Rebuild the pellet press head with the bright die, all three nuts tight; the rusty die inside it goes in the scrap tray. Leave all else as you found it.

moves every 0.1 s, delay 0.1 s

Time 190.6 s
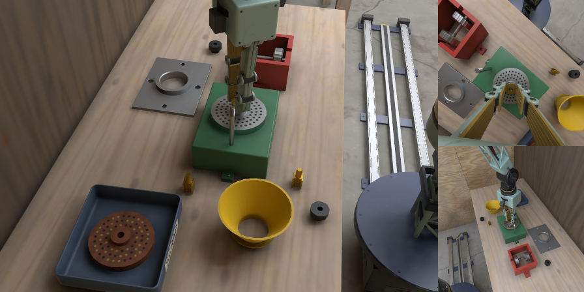C546 R513653435499600500521500402030e573468449

R501502500500540499500
R501502500500540499500
R501502500500540500500
R501502500500540500500
R501502500500540499500
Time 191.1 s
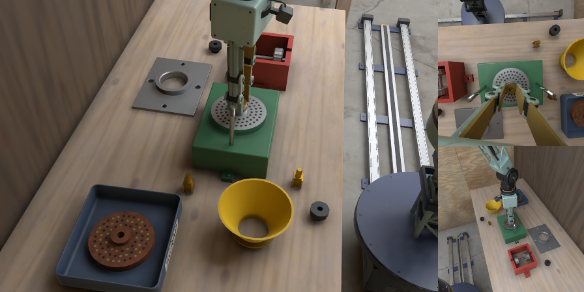C546 R513653435499600500448500414030e573468449

R501502500499540499500
R501502499500540500500
R501502499500540500500
R500501499499539500500
R500501499499540500500
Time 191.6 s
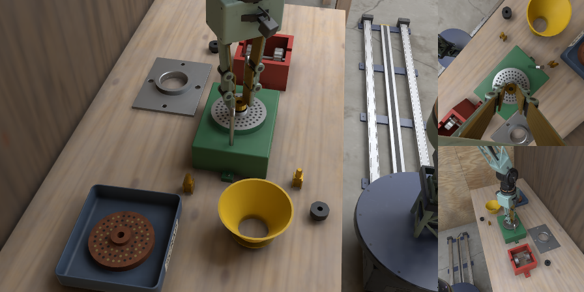C546 R513654435500600500404500473030e573468449

R500501499500540500500
R500501499500540500500
R500501499499540500500
R500501499499540500500
R499501499500539500500
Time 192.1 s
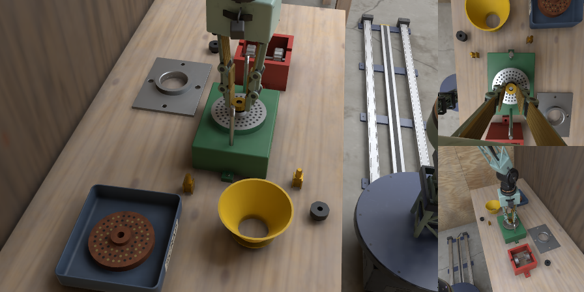C546 R513654435500600500412500547030e573468449

R499501499500540500500
R499501499499540501500
R499501499499537501500
R499501499500523500500
hold
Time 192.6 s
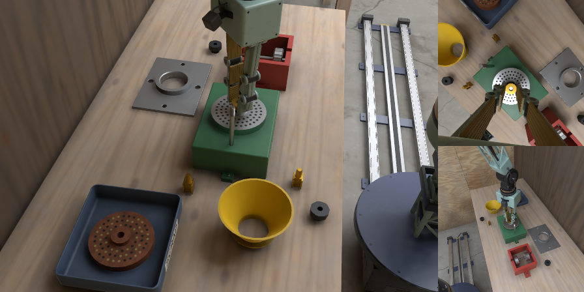C546 R513654435500600500458500591030e573468449

hold
hold
R499501500500500501511
hold
hold
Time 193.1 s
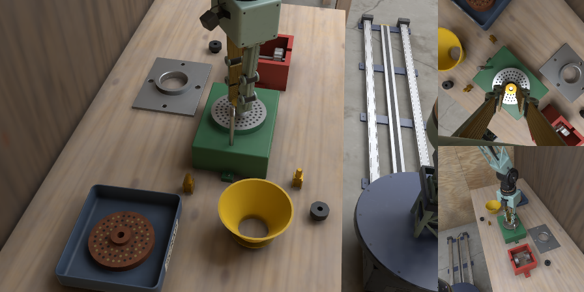C546 R513654435500600500458500591035e573468449

hold
hold
hold
R500500500500491500500
R500500500500475500500
R500500500500464500500
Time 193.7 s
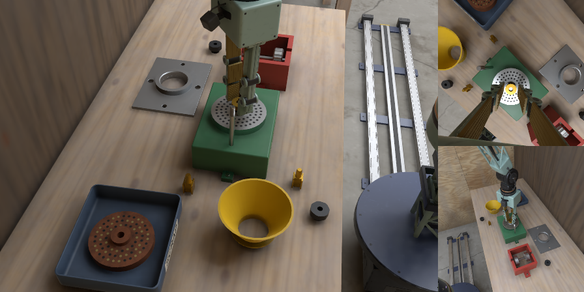C546 R513654435500600500449500586041e573468449

R500500500500461500500
R500500500500461500500
R500500500500461500500
R500500500500461500500
R500500500500460499500
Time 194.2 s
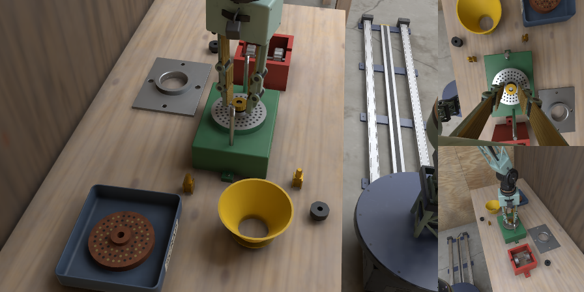C546 R513654435500600500404500529041e573468449

R500500500500460499500
R499500500500461500500
R500500500500461500500
R500500500500461500500
R500500500500461500500
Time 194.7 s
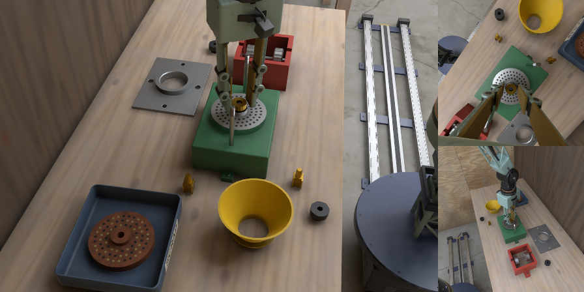C546 R513654435500600500411500455041e573468449

R500500500500461500500
R500500500500461500500
R500500500500461500500
R500500500500461500500
R500500500500461500500
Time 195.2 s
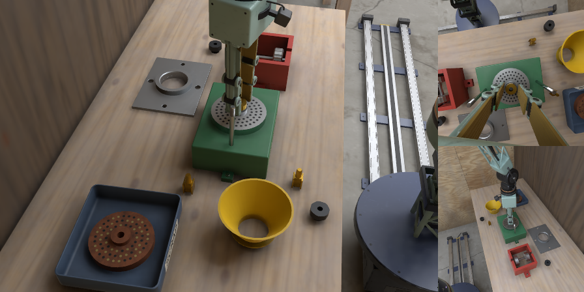C546 R513654435500600500466500406041e573468449

R500500500500461500500
R500500500500460500500
R500500500500460500500
R500500500500461500500
R500500500500461500500
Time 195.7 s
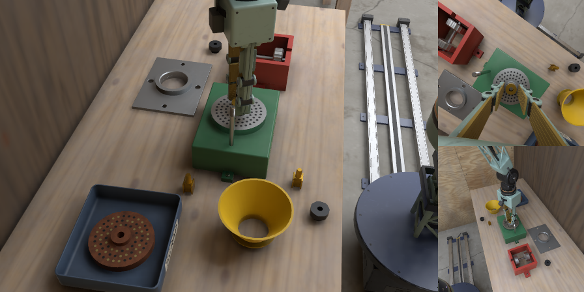C546 R513654435500600500540500408041e573468449

R500500500500461500500
R500500500500461500500
R500500500500461500500
R500500500500461500500
R500500500500461500500
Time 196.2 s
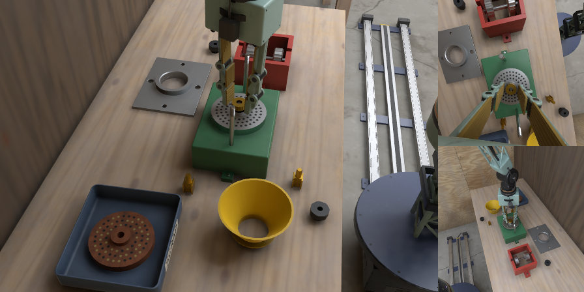C546 R513654435500600500592500460041e573468449

R500500500500461500500
R500500500500461500500
R500500500500461500500
R500500500500461500500
R500500500500461500500
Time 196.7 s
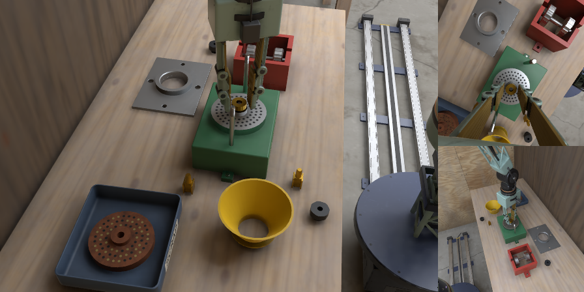C546 R513654435500600500594500533041e573468449

R500500500500461500500
R500499500500460500500
R500500500500460500500
R500500500500461500500
R500500500500461500500
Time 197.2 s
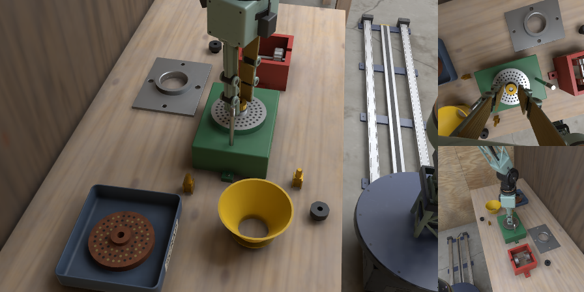C546 R513654435500600500545500589041e573468449

R500500500500461500500
R500500500500470500460
R500500500500486500500
hold
hold
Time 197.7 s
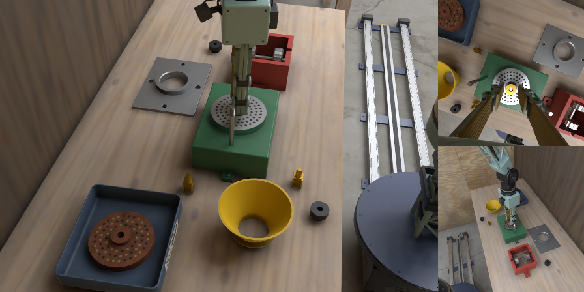C546 R513654435500600500496500600033e573468449

hold
hold
R500500500500509500500
R500500500500525500500
R500500500500536500500
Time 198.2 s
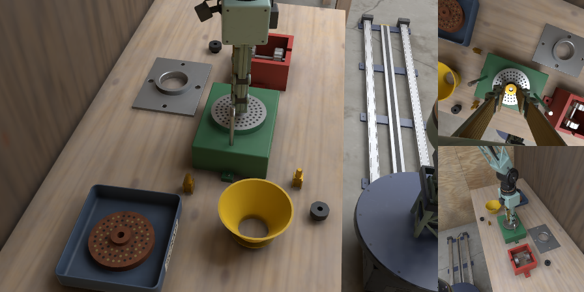C546 R513654435500600500507500600031e573468449

R500500500500539500500
R500500500500540500500
R500500500500540500500
R500500500500539500500
R500500500500539500500
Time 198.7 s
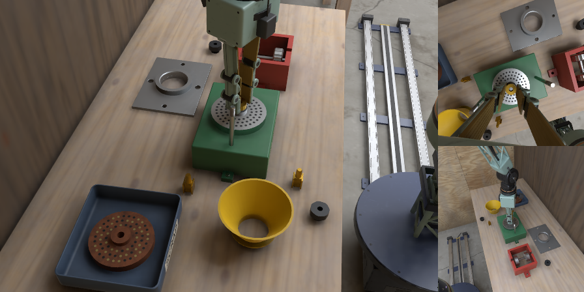C546 R513654435500600500574500568031e573468449

R500500500500539500500
R500500500500539500500
R500500500500539500500
R500500500500539500500
R500500500500540500500
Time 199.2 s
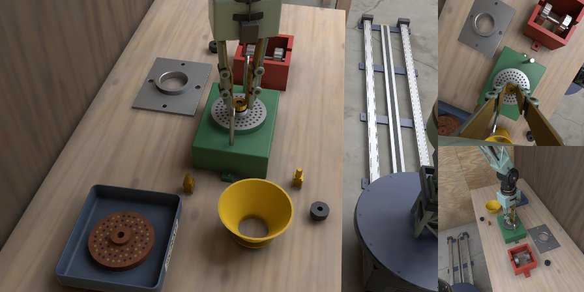C546 R513654435500600500600500499031e573468449

R500500500500539500500
R500500500500539500500
R500500500500539500500
R500500500500540500500
R500500500500539500500
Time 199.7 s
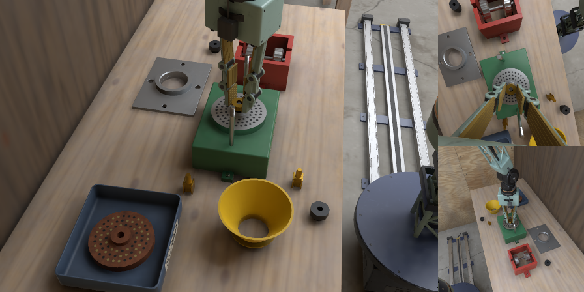C546 R513654435500600500572500431031e573468449

R500500500500539500500
R500499500500539500500
R500499500500540500500
R499499500500539500500
R499499500501539500500
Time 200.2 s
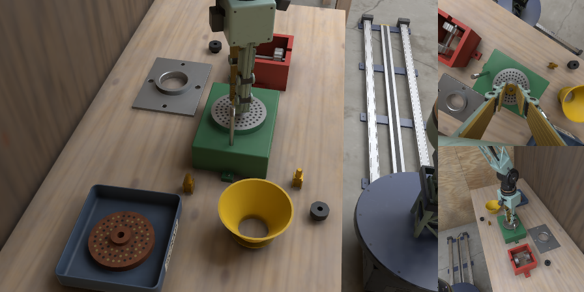C546 R513654435500600500505500400031e573468449

R499499500501539500500
R500499500500540500500
R500499500500540501500
R500499500500539500500
R500499500500539500500
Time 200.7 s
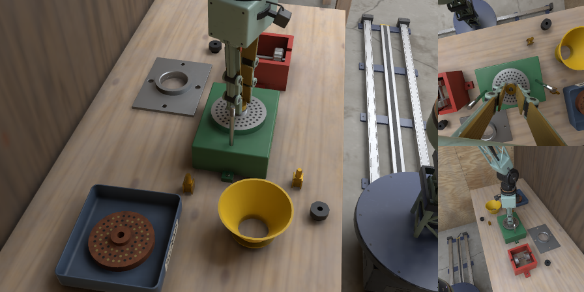C546 R513654435500600500435500424031e573468449

R500499500499540500500
R500499500500540500500
R500499500500539500500
R500499500500539500500
R500499500500539500500
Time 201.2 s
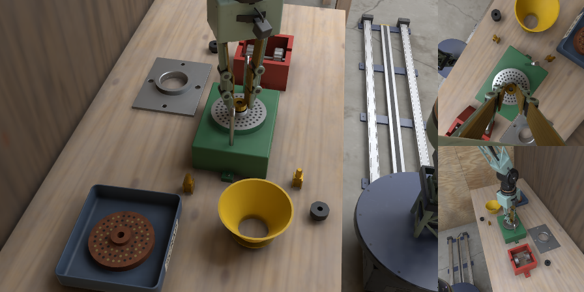C546 R513654435500600500401500488030e573468449

R500499500500539500500
R500499500500539500500
R500499500500539500500
R500499500500540500500
R500499500500540500500
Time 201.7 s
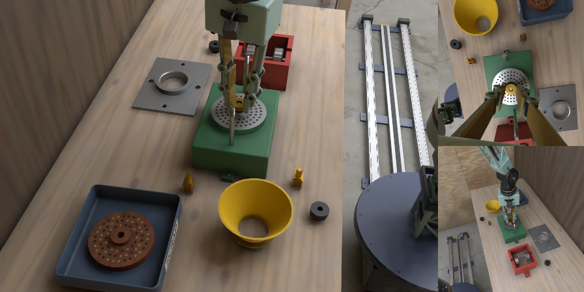C546 R513654435500600500420500559030e573468449

R500499500500539500500
R500499500500530500500
R500499500500515500500
hold
hold
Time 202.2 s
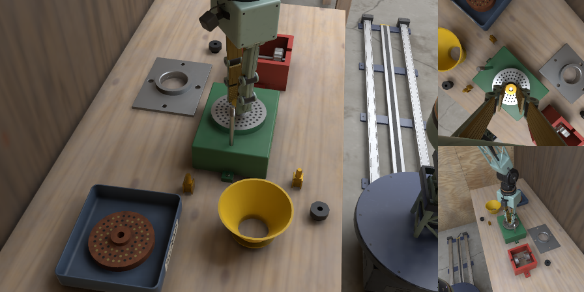C546 R513654435500600500459500591030e573469449

hold
hold
R500498500
hold
hold
R500498500500500500510
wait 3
R500500500
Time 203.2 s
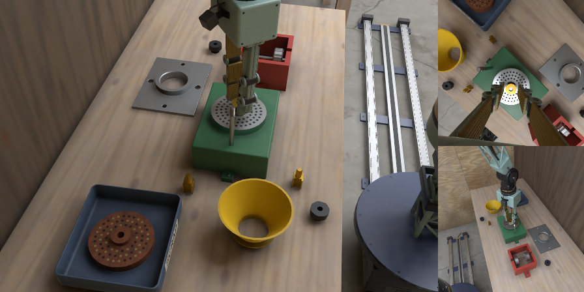C546 R513653435500600500459500591041e573468449

hold
R500500500500491500500
R500500500500475500500
R500500500500464500500
R500500500500460500500
R500500500500460500500
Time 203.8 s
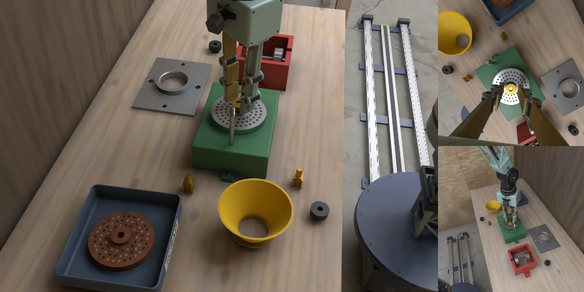C546 R513653435500600500426500568041e573468449

R500500500500461500500
R500500500500461500500
R500500500500461500500
R500500500500461500500
R500500500500461500500
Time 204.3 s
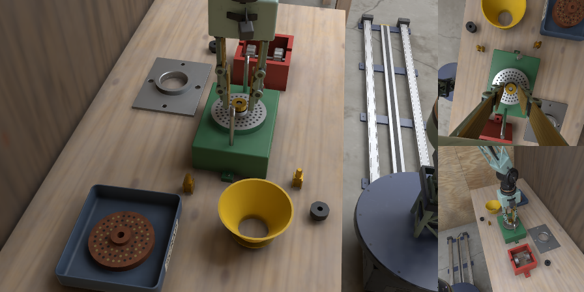C546 R513653435500600500400500499041e573468449

R500500500500461500500
R500500500500461500500
R500500500500461500500
R500500500500461500500
R500500500500460500500
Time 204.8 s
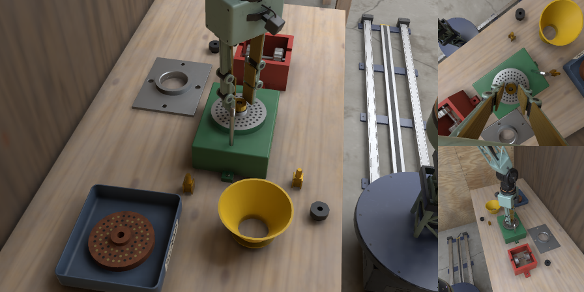C546 R513653435500600500428500431041e573468449

R500500500500461500500
R500501500500461499500
R500500500500461500500
R500500500500461500500
R501500500500461500500
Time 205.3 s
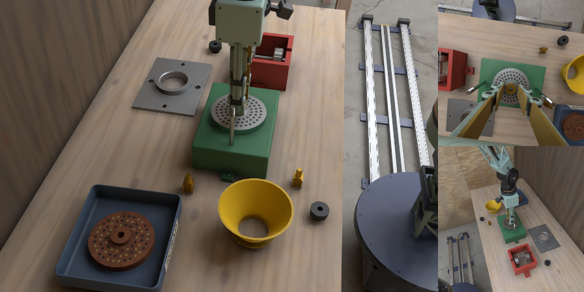C546 R513654435500600500495500400041e573468449

R499501500500461500500
R500500500500461500500
R500500500500460500500
R500500500500461500500
R500500500500461500500
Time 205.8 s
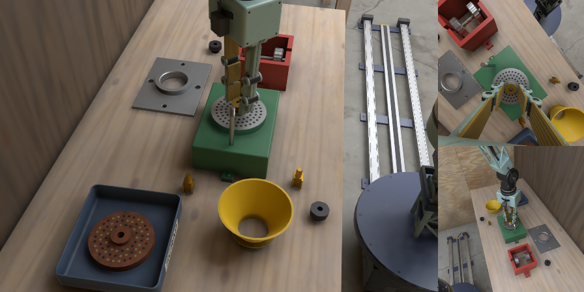C546 R513654435500600500565500424041e573468449

R500500501500461500500
R500500500500461500500
R500500500500461500500
R500500500500461500500
R500501500500461500500
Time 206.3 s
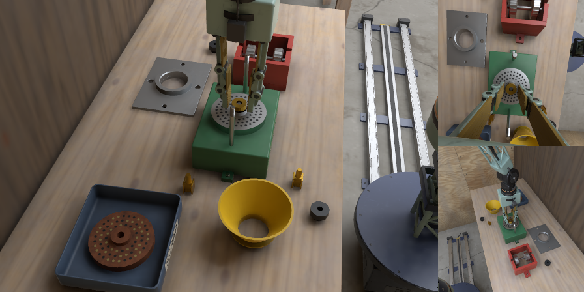C546 R513654435500600500599500489041e573468449

R500500500500461500500
R500500500500461500500
R500500500500460500500
R500500500500461500500
R501500500500461500500
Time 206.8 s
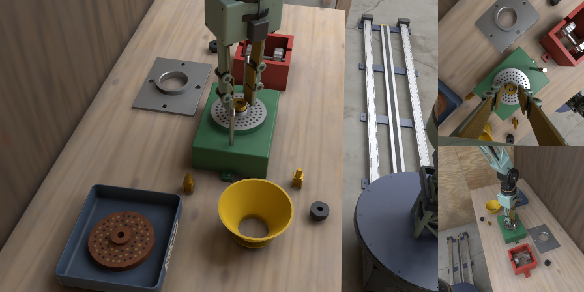C546 R513654435500600500580500560041e573468449

R500500500500461500500
R500500500500461500500
R500500500500461500500
R500500500500461500500
R500500500500470500460
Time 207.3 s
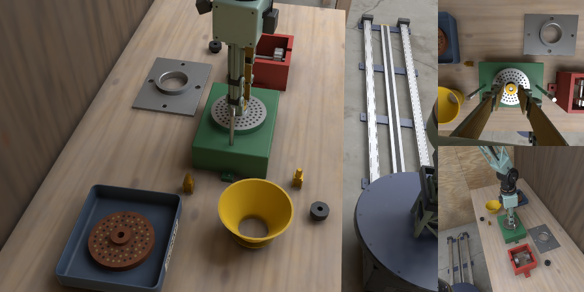C546 R513654435500600500517500599041e573468449

R500500500499486500500
hold
R500500500500500500500
R500500500
hold
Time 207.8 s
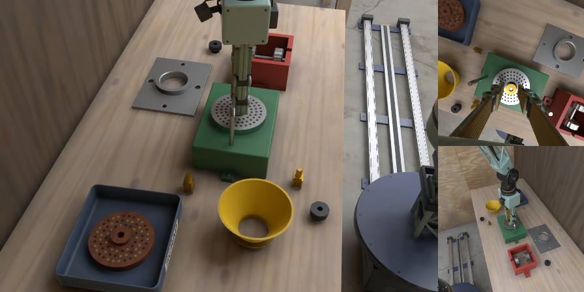C546 R513654435500600500497500600040e573468449

hold
hold
hold
hold
R500500500500509500500
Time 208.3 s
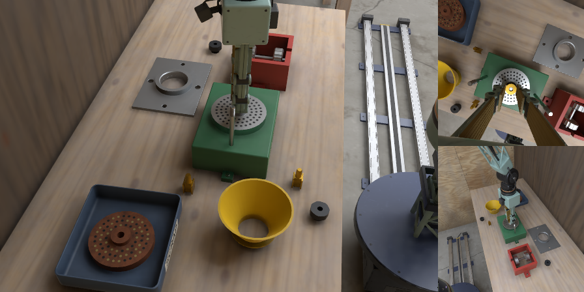C546 R513654435500600500497500600031e573468449

R500500500500525500500
R500500500500536500500
R500500500500540500500
R500500500500539500500
R500500500500539500500
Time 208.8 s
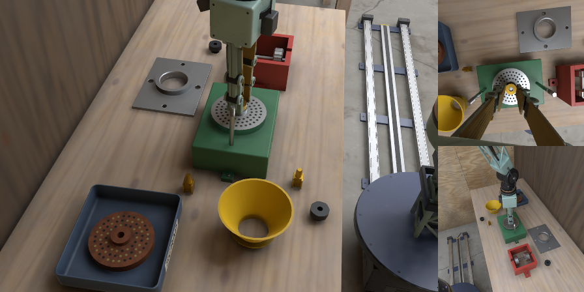C546 R513654435500600500556500583031e573468449

R500500500500540500500
R500500500500540500500
R500500500500539500500
R500500500500539500500
R500500500500539500500
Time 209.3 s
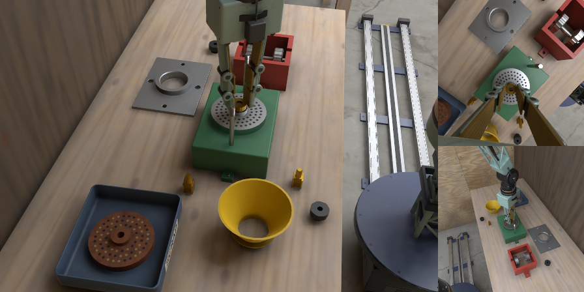C546 R513654435500600500598500522031e573468449

R500500500500539500500
R500500500500540500500
R500500500500540500500
R500500500500539500500
R500500500500539500500
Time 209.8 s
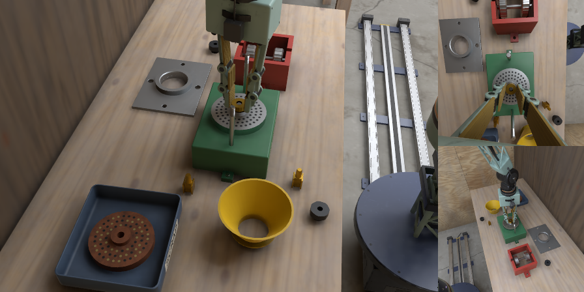C546 R513654435500600500586500449031e573468449

R500500500500539500500
R500500500500539500500
R500500500500539500500
R500499500500539500500
R500499500500539500500
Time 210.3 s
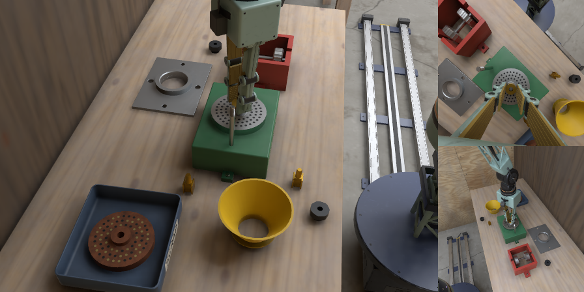C546 R513654435500600500528500404031e573468449

R500499500500539500500
R500499500500539500500
R500499500500540500500
R500499500500540500500
R500499500500539500500
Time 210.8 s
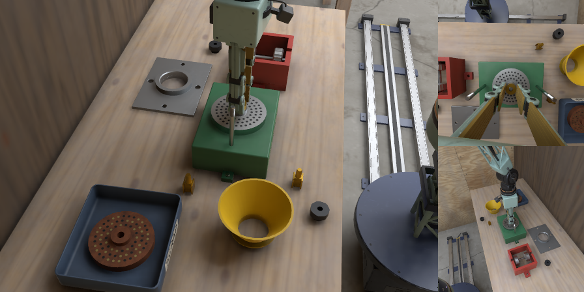C546 R513654435500600500454500411031e573468449

R500499500500539500500
R500499500500539500500
R500499500500539500500
R500499500500540500500
R500499500500539500500
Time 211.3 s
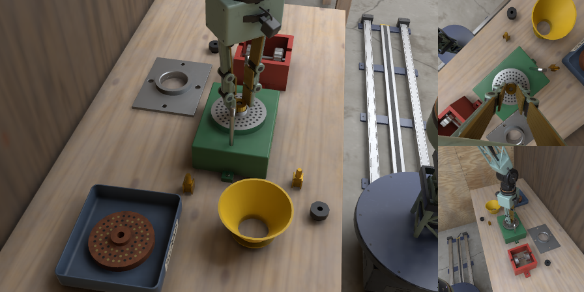C546 R513654435500600500406500467031e573468449

R500499500500539500500
R500499500500539500500
R500499500500539500500
R500499500500539500500
R500499500500540500500
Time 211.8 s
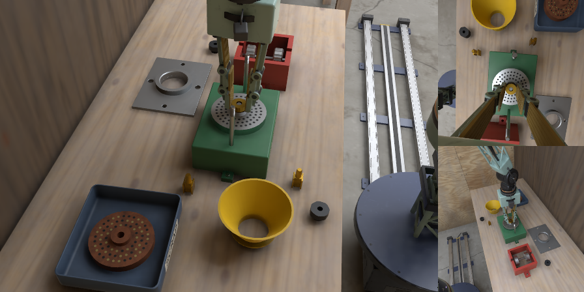C546 R513654435500600500408500540031e573468449

R500499500500539500500
R500499500500539500500
R500499500500540500500
R500499500500530500500
R500499500500514500500
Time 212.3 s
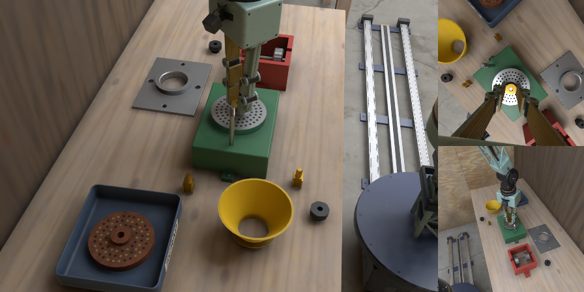C546 R513654435500600500456500590031e573469449

hold
hold
R500499500500500500510
hold
hold
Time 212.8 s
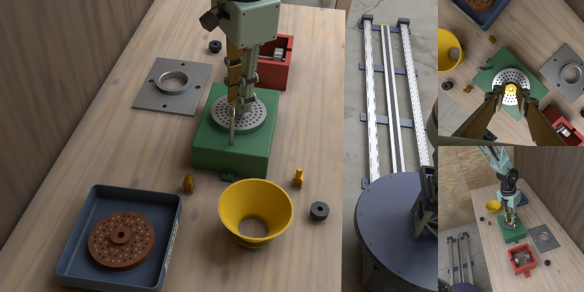C546 R513654435500600500459500591041e573468449

hold
R500500500500497500500
R500500500500483500500
R500500500500468500500
R500500500500461500500
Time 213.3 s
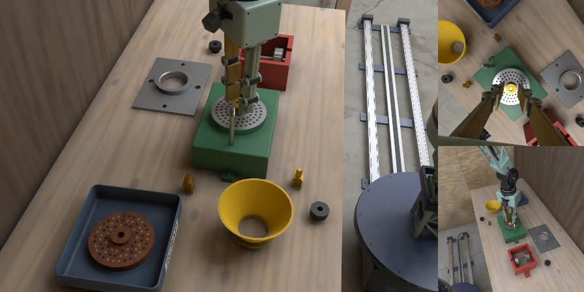C546 R513654435500600500437500578041e573468449

R500500500500460500500
R500500500500460500500
R500501500500461500500
R500501500500461500500
R500500500500460500500
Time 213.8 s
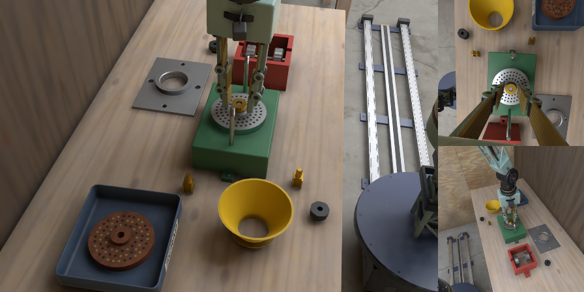C546 R513654435500600500401500513041e573468449

R500500500500461500500
R500500500500461500500
R500501500500460500500
R500500500500460500500
R500500500500461500500
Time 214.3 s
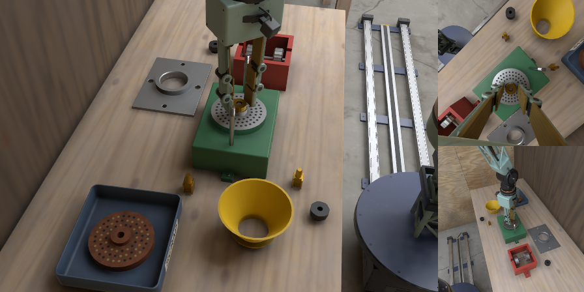C546 R513654435500600500419500441041e573468449

R500500500500466500460
R500500500500481500500
hold
R500500500
hold
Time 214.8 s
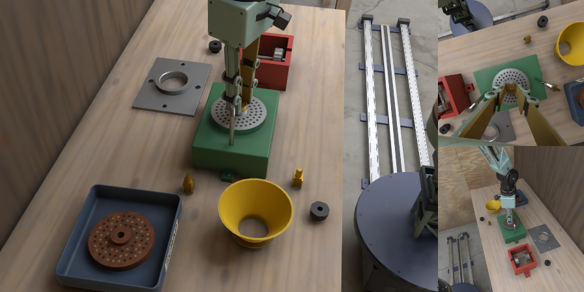C546 R513654435500600500442500418031e573468449

R500500500500500500500
R500500500500505500500
R500500500500521500500
R500500500500535500500
R500500500500540500500
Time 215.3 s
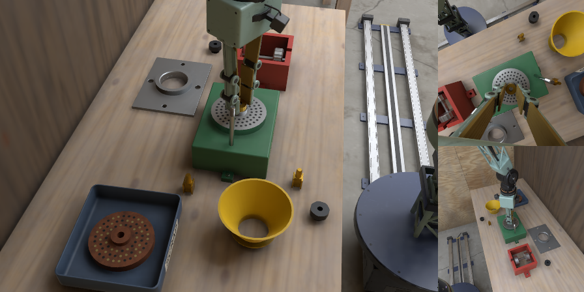C546 R513654435500600500421500439031e573468449

R500500500500541500500
R500500500500541500500
R500500500500541500500
R500500500500541500500
R500500500500541500500
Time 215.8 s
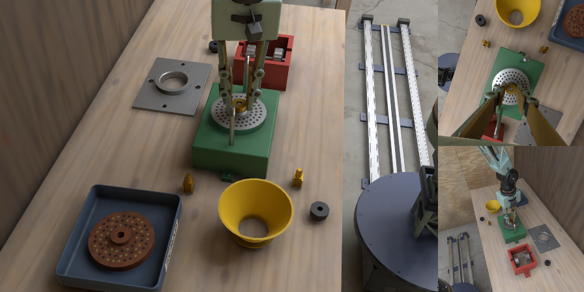C546 R513654435500600500401500513031e573469449

R500500500500541500500
R500500500500541500500
R500500500500536500500
R500500500500520500500
hold
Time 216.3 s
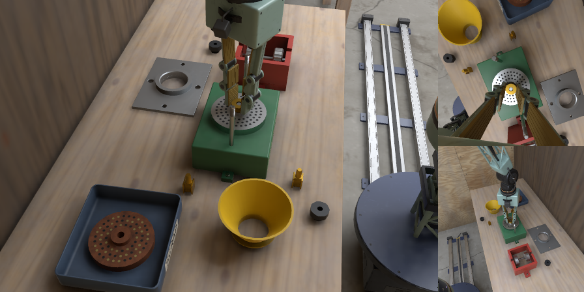C546 R513654435500600500427500568031e572469449

hold
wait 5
R500501500500512500500
R500501500500520500500
R500500500500515500500
hold
